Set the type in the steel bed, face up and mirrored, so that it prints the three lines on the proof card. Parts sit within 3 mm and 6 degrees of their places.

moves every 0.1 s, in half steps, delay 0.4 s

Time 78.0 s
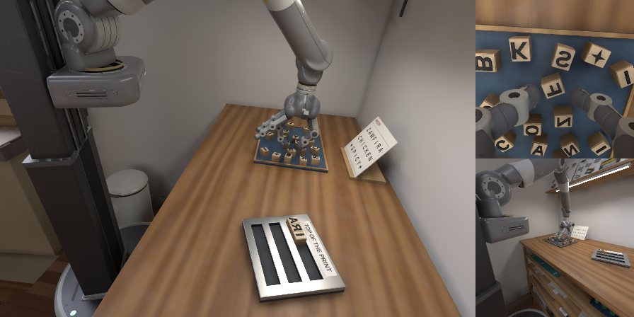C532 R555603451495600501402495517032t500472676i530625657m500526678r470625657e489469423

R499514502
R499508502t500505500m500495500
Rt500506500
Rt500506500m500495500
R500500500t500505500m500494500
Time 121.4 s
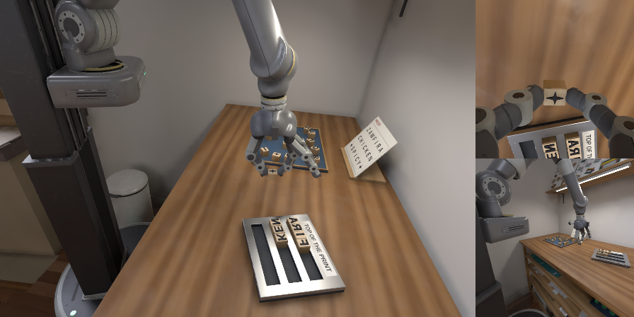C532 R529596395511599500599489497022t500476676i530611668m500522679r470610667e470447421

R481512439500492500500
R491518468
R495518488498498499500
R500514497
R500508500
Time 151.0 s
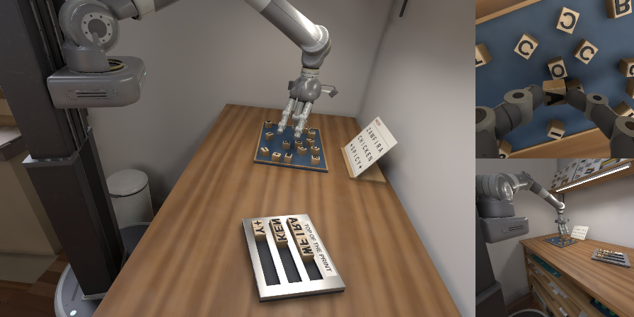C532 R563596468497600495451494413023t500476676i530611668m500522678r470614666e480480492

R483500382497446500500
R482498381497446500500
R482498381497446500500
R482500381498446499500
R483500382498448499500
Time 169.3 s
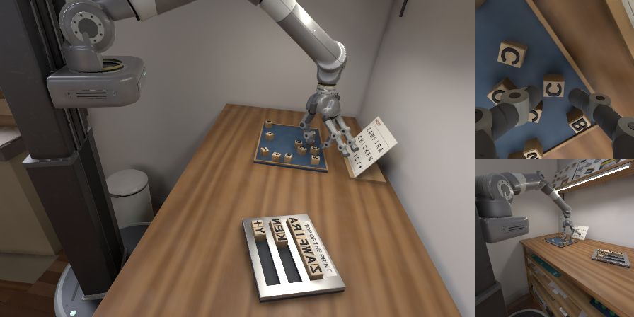C532 R578605457504600496566495425030t500473676i530625657m500525678r470625657e493483470

R500500500t500505500m500495500
Rt500502500m500498500
Rt500503499i500497502m500495498r500497503
Ri500495505r500493506
R500498500t500504499i500493506m500494498
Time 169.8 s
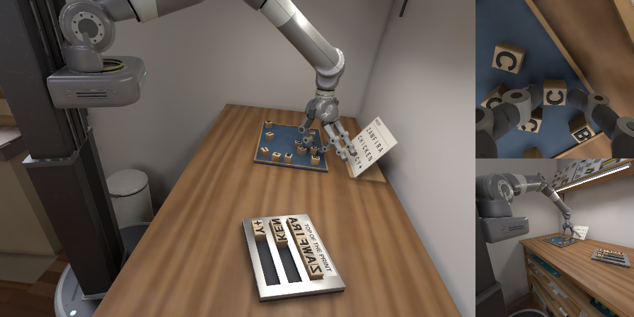C532 R578609457504600496566495425025t500475676i530625657m500523678r470625657e493485470

R500492500i500492506r500494505
R500480500r500494504
R500462500i500495503r500494504
R497448497i500496503
R493450486500496500500r500497502
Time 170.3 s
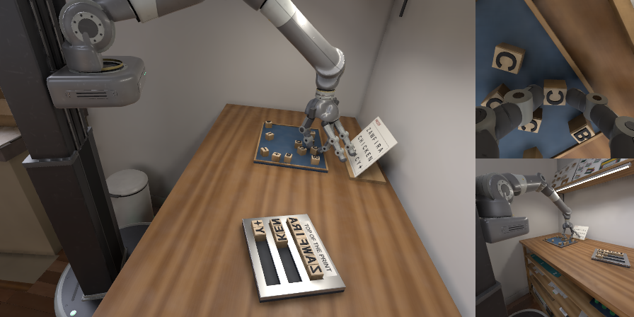C532 R578609457504600496566495425023t500476676i530621661m500522678r470620661e493485470

R488462468499492502500
R477480438499486502500
R464492413500478500500
R456498395498474499500
R452500387498472499500
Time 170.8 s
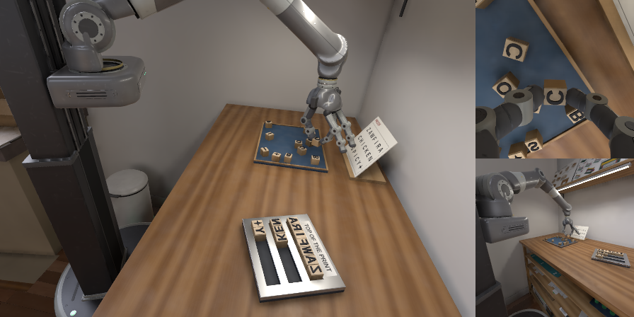C532 R577598456504600496567494426023t500476676i530612667m500522678r470613666e491478469

R452500384500470500500
R453500383498470499500
R452500384498472499500
R451500386498472499500
R452498384498470499500
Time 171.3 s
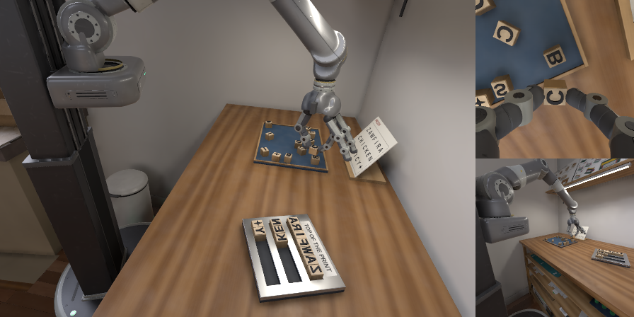C532 R567596432506600496581493441023t500476676i530611668m500522678r470611667e488466456

R452500384500470500500
R452500384500472500500
R452500384500472497500e476494418
R452500384500472497500
R451498383498470499500
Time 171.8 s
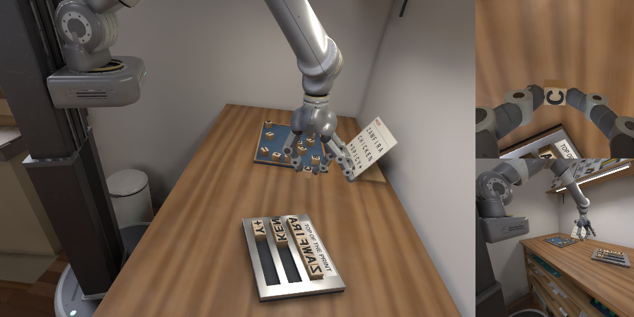C532 R554596399508600497594491468023t500476676i530611668m500522678r470611667e484459433

R454500386500470497500
R455502393501474498500
R464508413501478498500
R474514438498484499500
R486518464498492499500
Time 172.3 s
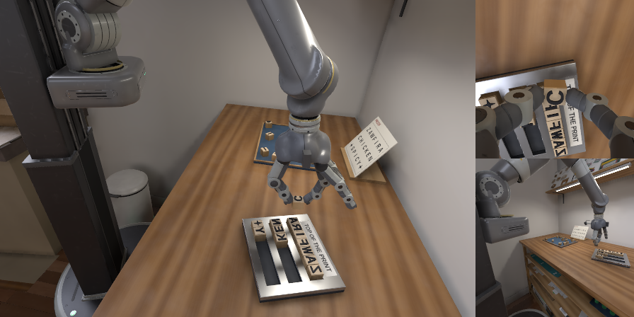C532 R541596367511599499599489496023t500476676i530611668m500522678r470611667e477457409

R495518488
R500514497
hold
R500502500
R500500500500498500500
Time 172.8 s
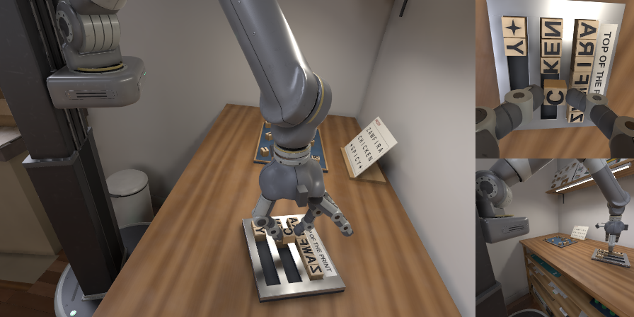C532 R532599346512599502598488514023t500476676i530611668m500522678r470611667e471462393

hold
hold
R499510502
R499520502500498500500
R499522502
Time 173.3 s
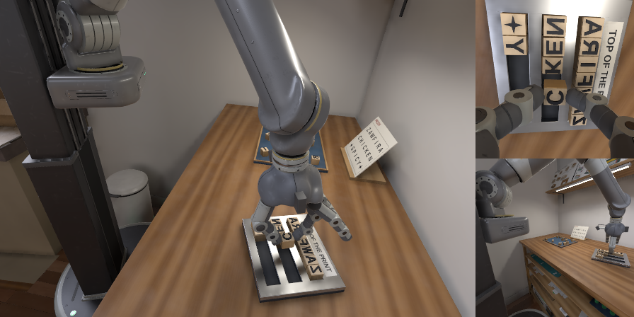C532 R532601345512599502598488515023t500476676i530611668m500522678r470611667e471463392

R499518502
R499512502
R499508502
R499506502
R497506503
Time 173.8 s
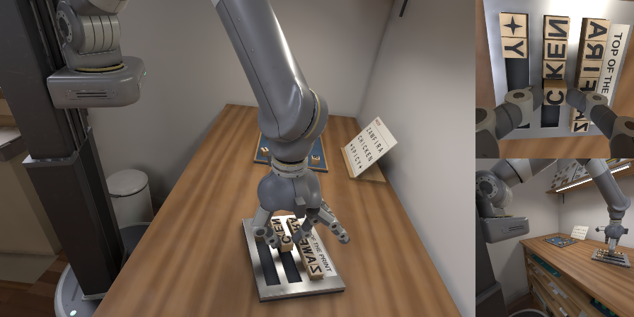C532 R532604345512599502598488516023t500476676i530611668m500522678r470611667e472465391

R497506503
R497504503
R499502502
hold
hold
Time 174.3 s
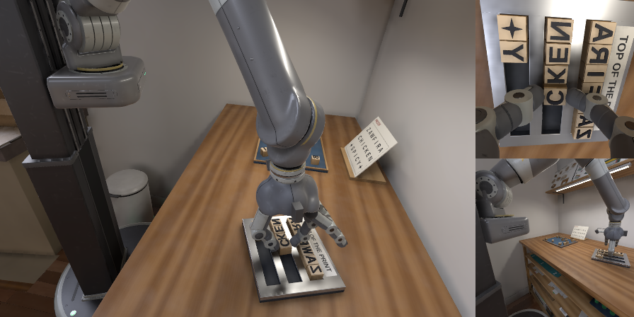C532 R531607346512599502598488516023t500476676i530611668m500522678r470611667e473466390

R500500500t500502499m500498499
Rt500499500m500499500
Rt500498500m500501500
Rt500497500m500503500
Rm500502500
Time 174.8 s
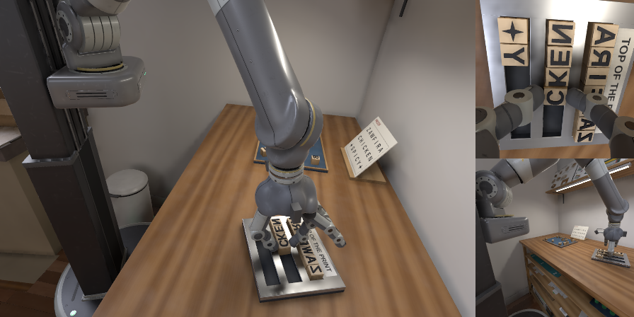C532 R531607346512599502598488516022t500477676i530611668m500522678r470611667e473466390

hold
R500496500t500498500
R500490500t500499500
R500476500t500499500i500506496r500505496
R499462502i500509493r500509493
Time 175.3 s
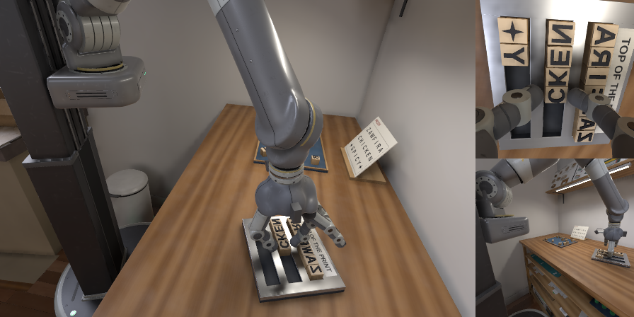C532 R531607346512599502598488516028t500474676i530611668m500525678r470611667e473466390

R501458508t500499500i500510492m500501500r500510492
R502464523500498500500i500508493r500508494
R502476549499496502500i500506495r500505496
R506488582500492503500r500503497
R509498606500488503500r500502499
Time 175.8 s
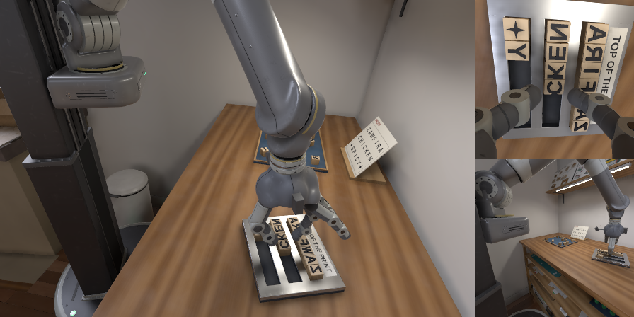C532 R531601346512599502598487516029t500473676i530617663m500525678r470617663e471463391

R508500618500488503500
R506500624500488503500
R506500627499488502500
R508500628499486502500
R509500627500486503500
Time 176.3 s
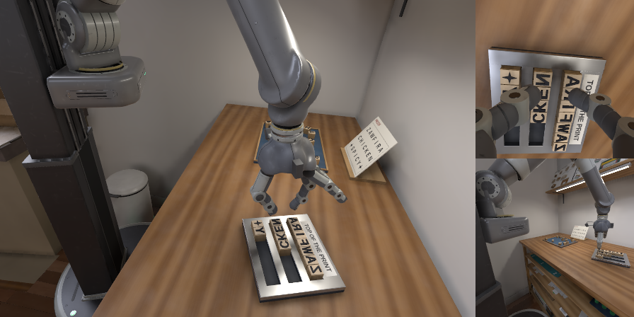C532 R533597367511599502597489523030t500472676i530625657m500526678r470625657e470455401

R509500624500488503500
R508500626500488503500e508490570
R508500626500486503500e507494572
R508500626502486501500e505496568
R506500624502488501500e503498566
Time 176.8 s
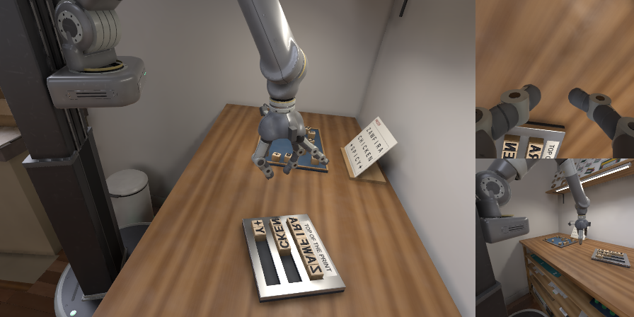C532 R535597402509600503593491535030t500472676i530625657m500526678r470625657e472449419

R508498626499488502500e502502568
R509500627499488502500e502506568
R508500626499488502500e501508567
R506500624500486503500e502510565
R507500623502486501500
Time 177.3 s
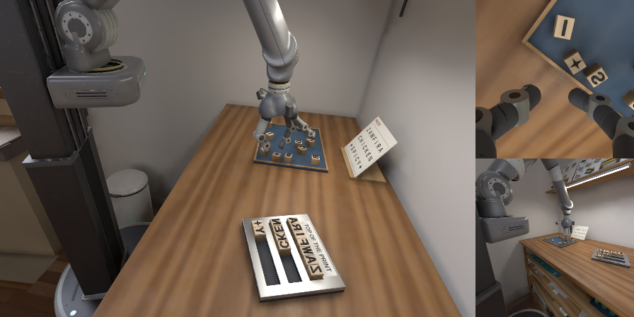C532 R536597438507600503589493546030t500472676i530625657m500526678r470625657e474448439

R506506606500490500500
R505514583500492500500
R504520554500494500500
R503522524
R500520506
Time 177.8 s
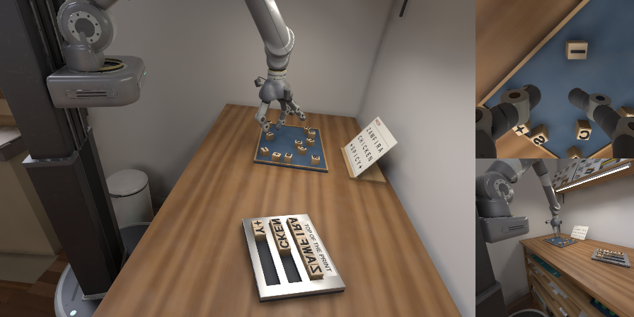C532 R538597472505600503582494556030t500472676i530625657m500526678r470625657e474450458

R500512500
R498506499
hold
hold
R501500498
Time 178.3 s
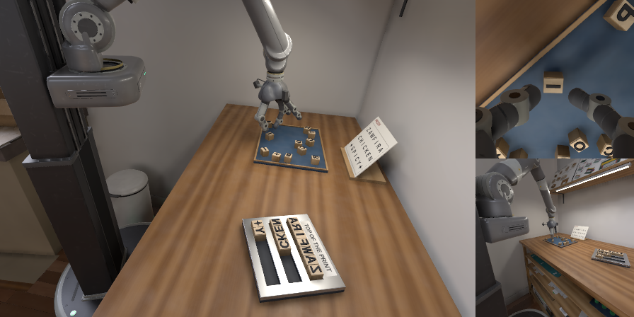C532 R539602482504600503581495559030t500472676i530625657m500526678r470625657e477455466

hold
R500506500
R500516500
R500522500
R500522500
R500518500
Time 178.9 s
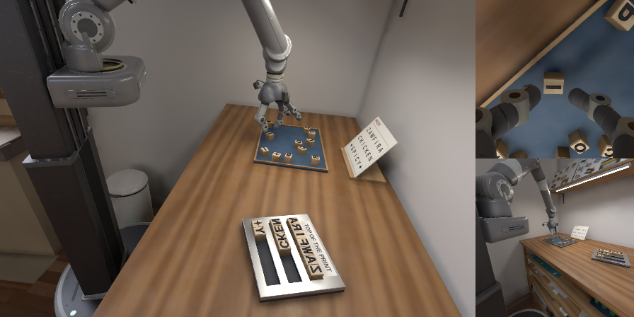C532 R539603482505600503581495559030t500472676i530625657m500526678r470625657e477456466

R500512500
R500506500t500506500m500495500
hold
Rt500506500m500495500
Rt500501499m500498499
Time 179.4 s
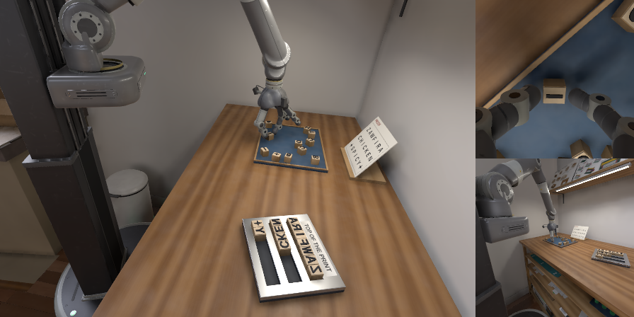C532 R539608482504600503581495559030t500472676i530625657m500526678r470625657e480459466

Rt500502499i500496504m500495498r500497502
Ri500493506r500495504
R500496500t500504499i500493506m500494499r500493506
R500486500r500492506
R500470500i500496503r500492506
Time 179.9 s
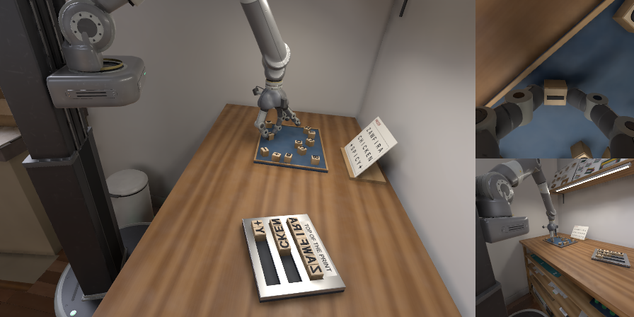C532 R539609482505600503581495559024t500476676i530624657m500523678r470625657e480459466

R500454500
R499450492t500504499i500496503r500496503
R498454477502502501500
R498470453502504501500i500497502m500494498
R497488424500508500500
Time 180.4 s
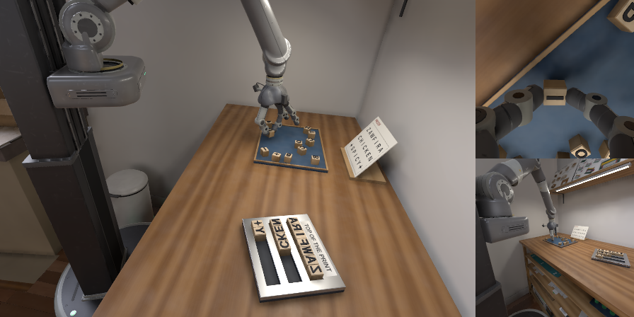C532 R539604482505600503581495559023t500476676i530616664m500522679r470614665e478457466

R497498400500510500500
R495500387501510498500i500498501
R494500381501512498500
R493500380500512500500
R494500381500512500500
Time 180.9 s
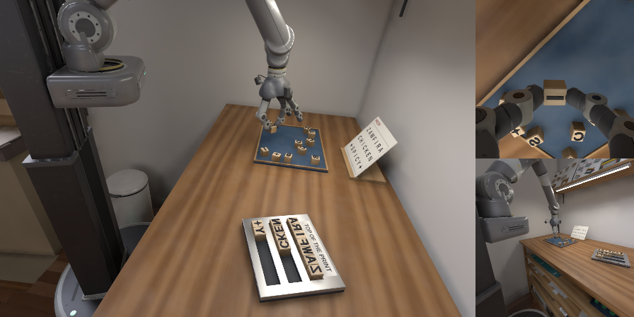C532 R538596469505600503583494555022t500476676i530612667m500522679r470611668e474450459

R494500381500512497500
R493500380500512497500
R493500380500512500500
R494500381500512500500e499508443
R494500381500512497500e496508444
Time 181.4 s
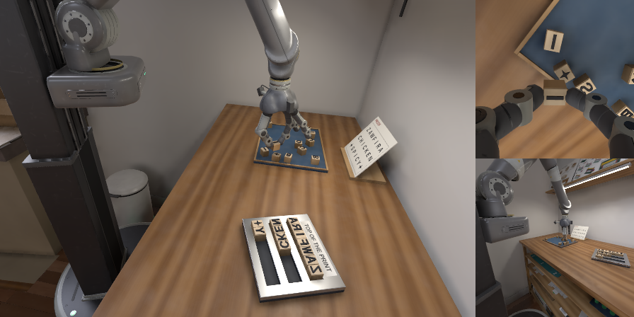C532 R537596436507600504589493546022t500476676i530610668m500522679r470611668e474447441

R496498380500512497500e496510441
R494500378498512499500e496514441
R494502381498512499500e496518441
R493500383501512498500e496520441
R494498381500512497500
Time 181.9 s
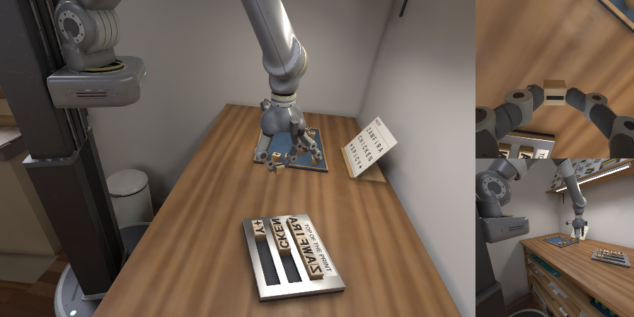C532 R535596403509600503593491535022t500476676i530610668m500522679r470611668e473448423

R494500381500512497500
R496500383500510497500
R495500384500510497500
R494504400498510499500
R496510422498508499500
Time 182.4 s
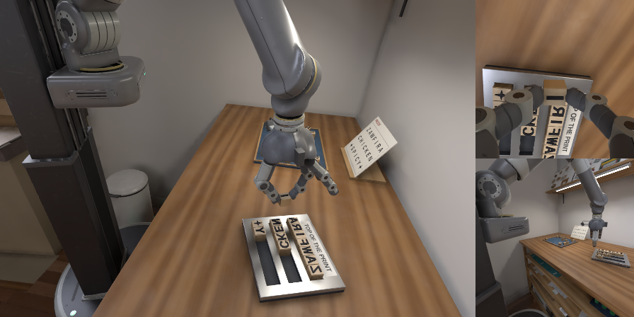C532 R534596369510599502597489524022t500476676i530610668m500522678r470611668e472453407

R498516451498506499500
R498520477
R500518494
R503510500
R502504501
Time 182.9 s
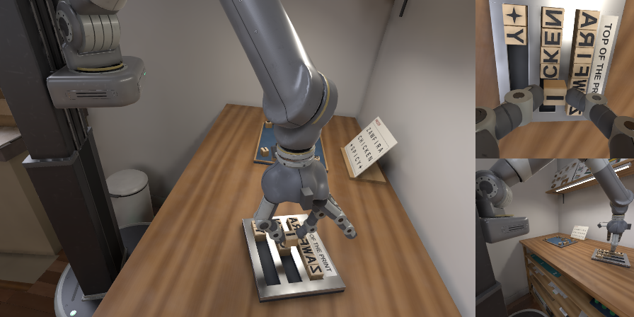C532 R533597342512599502598488515022t500476676i530610668m500522678r470611668e471462392

hold
hold
hold
R499508502
R497518500500502500500
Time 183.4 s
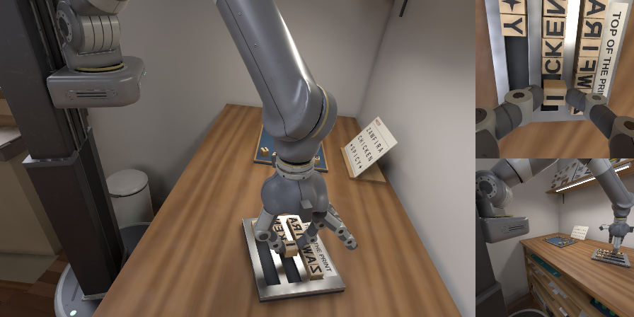C532 R533601340512599501598488515022t500476676i530610668m500522678r470611668e472465390

R497522500
R499518502
R500512503
R499508502
R499506502
R497506503
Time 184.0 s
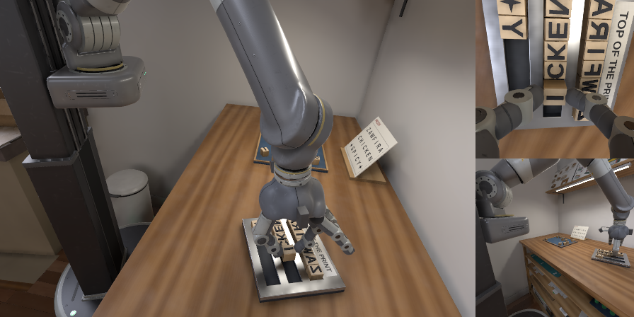C532 R532604340512599501598488514022t500476676i530610668m500522678r470611668e472467389

R497506503
R497504503
R499502502
hold
hold
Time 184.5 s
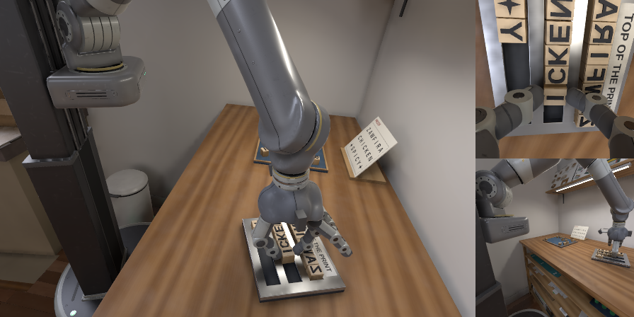C532 R532607341512599501598488514022t500477676i530610668m500522678r470611668e473468388

Rt500502500m500497499
Rt500499500m500499500
Rt500498500m500501500
Rt500497500m500503500
hold
hold
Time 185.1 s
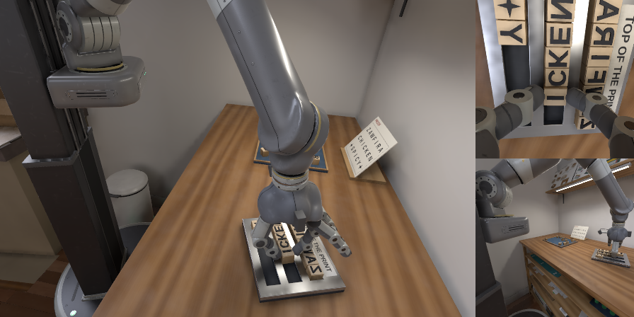C532 R532607341512599501598488514023t500477676i530610668m500522679r470611668e473468388

R500500500i500504497r500504497
Ri500508495r500507495
R500496500i500510493m500500499r500510492
R500490500i500509493r500509493
R500478500i500505495m500499500r500507494
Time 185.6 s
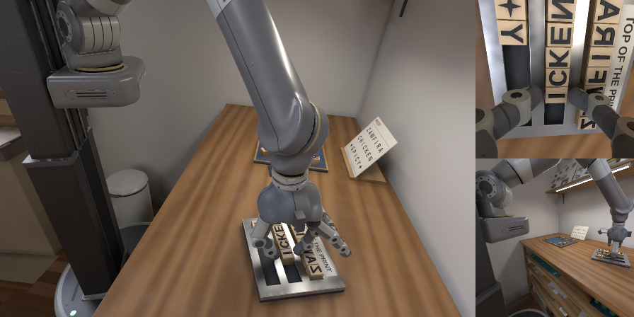C532 R532607341512599501598488514028t500474676i530610668m500525679r470611668e473468388

R499462502i500505496
R502458510502498501500t500499499m500501500r500503498
R507464522i500503497m500501500
R516476546500494500500i500504496
R524490576500488500500t500499500i500504496
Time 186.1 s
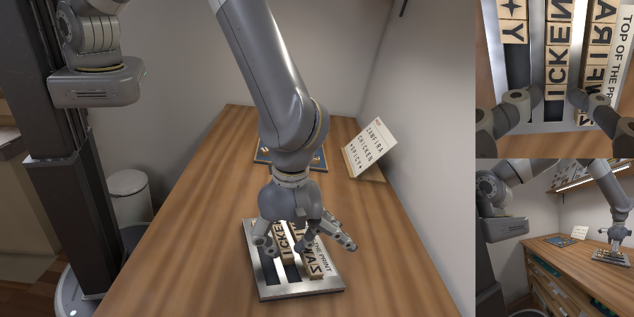C532 R532605341512599501598488514029t500473676i530620661m500525678r470622659e472467389

R532498604500486503500i500505496
R537500616500484503500
R538500621499484502500i500504496
R536500621499484502500i500501499
R537500622500482503500
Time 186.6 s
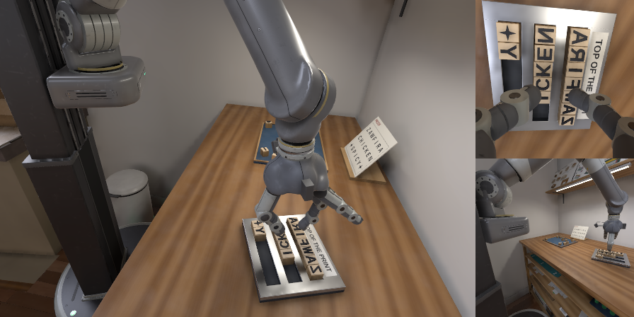C532 R535597351512599502597488519030t500473676i530620661m500525678r470625657e471460396

R539498623502482501500e522496564
R539500623502484501500
R537500622499484502500
R538500621499484502500
R538500621500482500500
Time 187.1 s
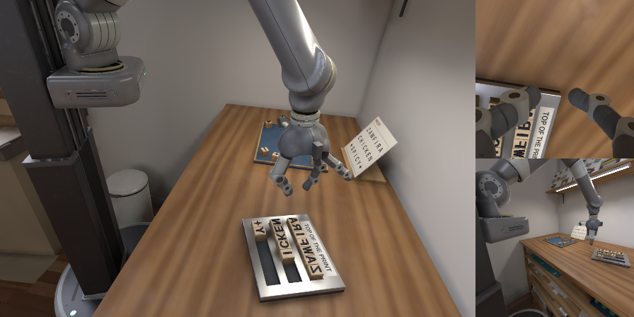C532 R545597385509600503593490534030t500472676i530625657m500525678r470625657e477457412

R538500621500482500500
R537500622499484502500
R539500623499484502500
R537500622500484500500
R537500622502482501500
